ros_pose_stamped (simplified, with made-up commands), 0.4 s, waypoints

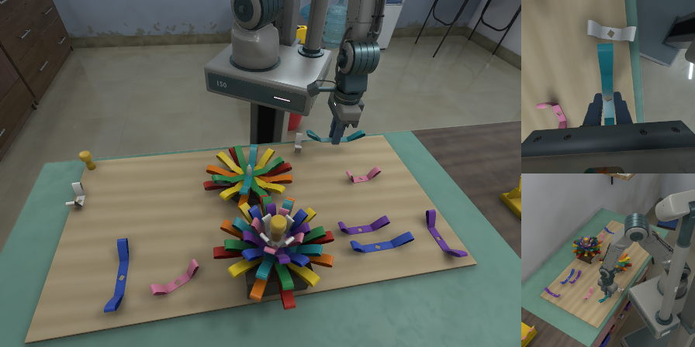R 236 313 62, 0 1 -100, -90 -44 -1, 18. Base. Camera 866 318 545, -64 -22 -74, -36 93 4
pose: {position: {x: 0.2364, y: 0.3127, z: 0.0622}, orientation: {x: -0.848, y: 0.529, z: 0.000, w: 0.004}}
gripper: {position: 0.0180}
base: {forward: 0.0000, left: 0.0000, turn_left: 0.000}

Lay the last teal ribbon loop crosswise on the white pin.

pose: {position: {x: 0.3492, y: 0.2269, z: 0.0982}, orientation: {x: -0.823, y: 0.568, z: -0.001, w: 0.001}}
gripper: {position: 0.0128}
base: {forward: -0.0002, left: 0.0000, turn_left: 0.000}
